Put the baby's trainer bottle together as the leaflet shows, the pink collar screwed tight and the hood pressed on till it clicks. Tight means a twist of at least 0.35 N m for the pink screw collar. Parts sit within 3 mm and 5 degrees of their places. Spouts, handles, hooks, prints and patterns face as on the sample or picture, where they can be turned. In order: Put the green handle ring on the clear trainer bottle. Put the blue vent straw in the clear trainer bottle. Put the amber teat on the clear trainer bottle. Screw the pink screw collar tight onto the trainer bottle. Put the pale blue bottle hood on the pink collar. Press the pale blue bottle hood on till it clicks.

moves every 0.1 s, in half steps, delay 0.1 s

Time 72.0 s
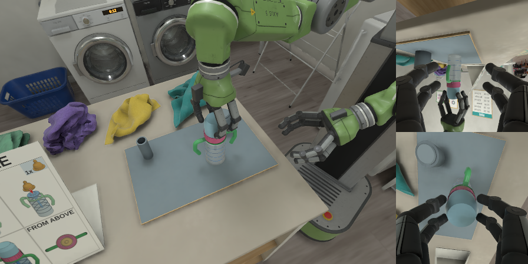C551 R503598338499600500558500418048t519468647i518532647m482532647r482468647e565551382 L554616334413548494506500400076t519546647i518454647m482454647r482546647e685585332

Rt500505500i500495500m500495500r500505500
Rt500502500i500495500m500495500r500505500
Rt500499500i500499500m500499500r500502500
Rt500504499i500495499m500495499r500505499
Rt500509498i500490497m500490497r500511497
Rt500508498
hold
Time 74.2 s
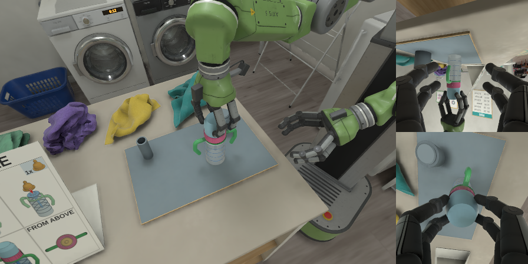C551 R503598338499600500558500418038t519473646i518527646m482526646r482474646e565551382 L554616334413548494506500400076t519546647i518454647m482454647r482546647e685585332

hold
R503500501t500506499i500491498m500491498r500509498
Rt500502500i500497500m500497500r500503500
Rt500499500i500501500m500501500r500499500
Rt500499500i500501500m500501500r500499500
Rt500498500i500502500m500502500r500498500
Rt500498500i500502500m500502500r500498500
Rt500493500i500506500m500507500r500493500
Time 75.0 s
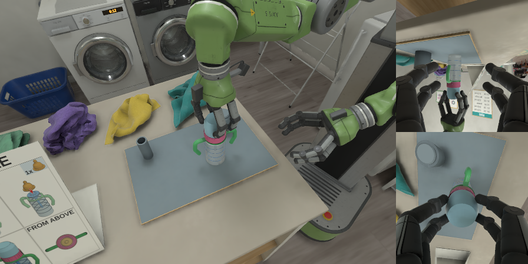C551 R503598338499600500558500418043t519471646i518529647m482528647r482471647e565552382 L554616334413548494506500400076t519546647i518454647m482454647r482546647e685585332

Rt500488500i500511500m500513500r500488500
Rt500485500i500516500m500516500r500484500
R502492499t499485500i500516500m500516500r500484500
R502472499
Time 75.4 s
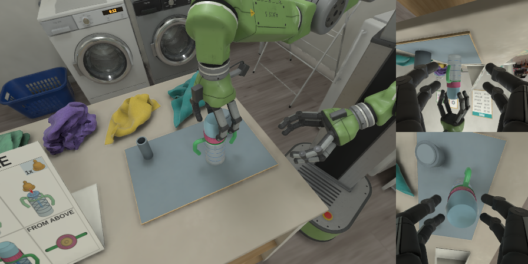C551 R503598338500600500558500418070t519457647i518542647m482542647r482458647e565552382 L554616334413548494506500400076t519546647i518454647m482454647r482546647e685585332

R505450502
R515434509495500509500t500499500
R525430518489500515500
R533444523485500521500
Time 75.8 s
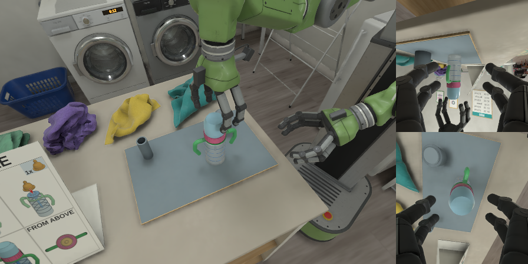C551 R505585340493600495558500418084t518450647i518550647m482550647r482450647e569548385 L553616334413548495506500400076t519546647i518454647m482454647r482546647e685585332

R539464527484500524500
R539476527484500524500
R537478526484500524500
R530482520486500519500
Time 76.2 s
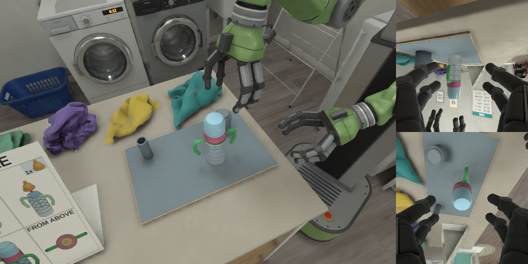C551 R512579344477596484558500418084t518450647i518550647m482550647r482450647e580554392 L554616334413548494506500400076t519546647i518454647m482454647r482546647e685585332

R523488514490500513500
R512494508
R505498502499500503500
hold
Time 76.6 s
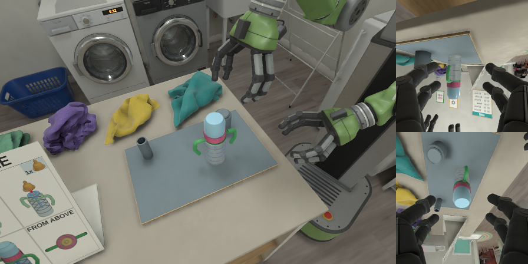C551 R515576347469593479558500418084t518450647i518550647m482550647r482450647e588559398 L554616334413548494506500400076t519546647i518454647m482454647r482546647e685585333

hold
hold
hold
hold
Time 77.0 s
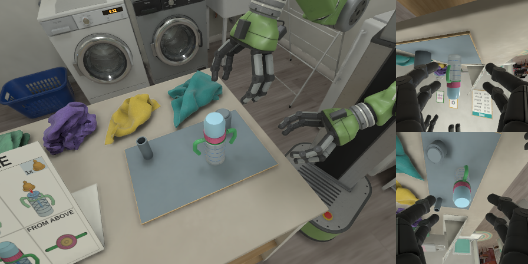C551 R515577347469592479558501418084t518450647i518550647m482550647r482450647e588560398 L554616334413548494506500400076t519546647i518454647m482454647r482546647e685585333

hold
hold
hold
hold
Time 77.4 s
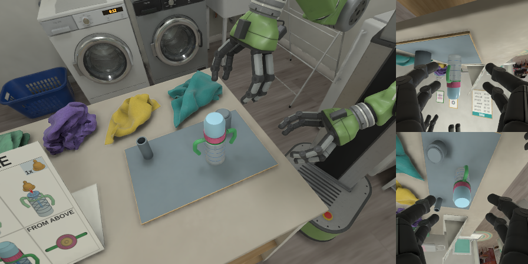C551 R515577347469593479558501418084t518450647i518550647m482550647r482450647e588560398 L554616334413548494506500400076t519546647i518454647m482454647r482546647e685585333

hold
hold
hold
hold
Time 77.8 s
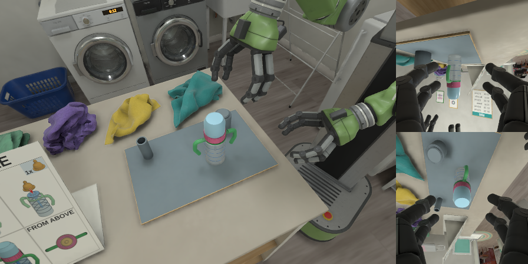C551 R515577347469593479558501418084t518450647i518550647m482550647r482450647e588560398 L554616334413548494506500400076t519546647i518454647m482454647r482546647e685585333

done
